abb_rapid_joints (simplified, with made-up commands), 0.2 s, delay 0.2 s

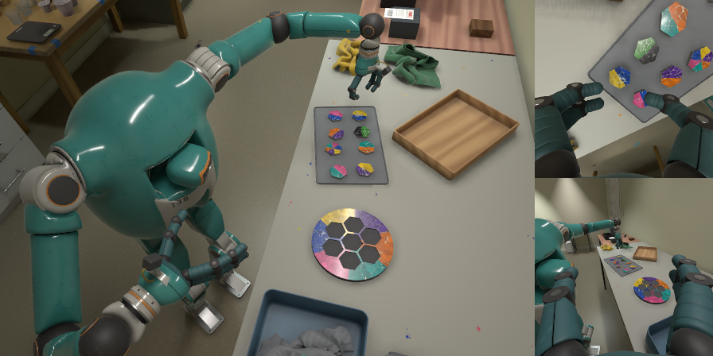R joints 39 43 8 115 124 -75 51, 377 -124 343, -5 100 -7, 100 5 4, 126, tips 0 -75 146, 12 74 147, -12 74 147. L joints -13 82 33 86 -94 97 -113, 295 644 114, 6 -4 -100, -20 -98 3, 51, tips 0 35 132, 12 -34 133, -12 -34 133. Torso joints 475. Base. Camera 705 -303 937, -43 45 -78, 78 62 -6
T_ROB_R: MoveAbsJ [38.8,43.2,8.4,115.4,124.4,-75.1,51.2], v10, fine, tool0;
T_ROB_R: g_MoveTo 126.1;
T_ROB_R: Set_thumb [0.0,-74.9,145.6];
T_ROB_R: Set_index [11.5,73.6,146.7];
T_ROB_R: Set_middle [-11.5,73.6,146.7];
T_ROB_L: MoveAbsJ [-13.2,82.1,33.1,86.1,-93.8,96.6,-113.1], v10, fine, tool0;
T_ROB_L: g_MoveTo 51.3;
T_ROB_L: Set_thumb [0.0,34.7,131.8];
T_ROB_L: Set_index [11.5,-33.7,132.9];
T_ROB_L: Set_middle [-11.5,-33.7,132.9];
Set_torso [475.5];
Set_base [0.0,0.0,0.0];

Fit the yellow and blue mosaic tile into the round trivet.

T_ROB_L: MoveAbsJ [-11.5,84.4,27.8,84.4,-95.0,96.2,-111.5], v150, fine, tool0;
T_ROB_L: g_MoveTo 51.0;
T_ROB_L: Set_thumb [0.0,34.8,131.5];
T_ROB_L: Set_index [11.5,-33.8,133.3];
T_ROB_L: Set_middle [-11.5,-33.8,133.3];
Set_base [-0.2,0.1,0.0];
